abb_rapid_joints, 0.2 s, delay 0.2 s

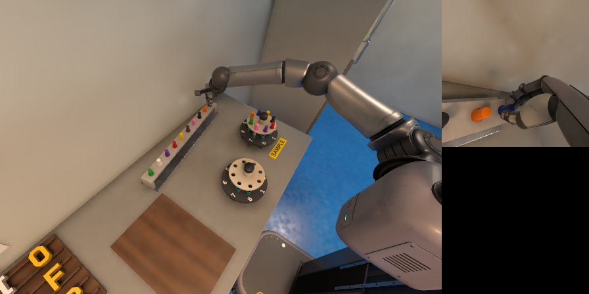R joints 103 22 47 51 -93 -55 76, 691 -232 73, 0 0 -100, 76 -65 0, 8, tips 13 29 105, 20 49 105, 5 49 106, -8 34 56. Torso joints 770. Base. Camera 304 323 630, 30 -54 -79, -82 -57 8
MoveAbsJ [103.1,21.8,46.8,51.0,-93.0,-55.5,76.5], vmax, fine, tool0;
g_MoveTo 7.8;
Set_thumb [12.9,29.0,105.0];
Set_index [20.4,49.4,105.4];
Set_middle [5.2,49.4,105.8];
Set_ring [-8.4,33.8,55.5];
Set_torso [770.1];
Set_base [0.0,0.0,0.0];

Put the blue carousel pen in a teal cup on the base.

MoveAbsJ [106.4,22.4,47.1,52.2,-91.5,-57.9,74.7], vmax, fine, tool0;
g_MoveTo 0.0;
Set_thumb [13.4,38.0,102.0];
Set_index [19.7,46.0,104.8];
Set_middle [5.3,44.6,103.7];
Set_ring [-8.4,33.8,53.5];
Set_base [-0.1,0.1,0.0];
